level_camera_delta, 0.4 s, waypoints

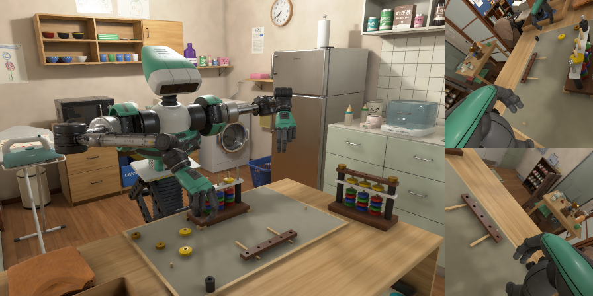R -64 414 801, 0 100 -2, 83 -1 -56, 39, tips 15 20 125, 24 74 125, 6 74 126, -10 40 66, -21 39 59. L 218 328 1171, 0 100 0, 7 0 100, 54, tips 15 -12 125, 23 -81 126, 6 -81 126, -10 -40 66, -21 -39 59. Base. Camera 557, 0 27 96, 100 2 0

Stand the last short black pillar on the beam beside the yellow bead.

R524573354503508500499t500500500i500500500m500501500r500500500l500500499 L500500500500500500499t500500500i500500500m500500500r500500500l500500500 B500500500
